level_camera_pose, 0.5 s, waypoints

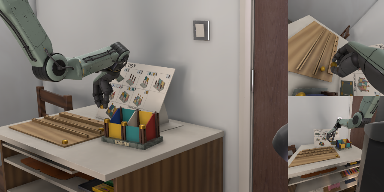R -192 452 1963, 0 100 1, -54 0 84, 16, tips 20 39 149, 31 75 150, 8 73 150, -14 51 67. Base. Camera 581, -1 21 98, 100 4 0
R452613741500600501446500584016t500500500i500500500m500500500r500500500 B500500500

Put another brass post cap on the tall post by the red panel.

R471598727500600500470500595001t501518494i498491497m500491497
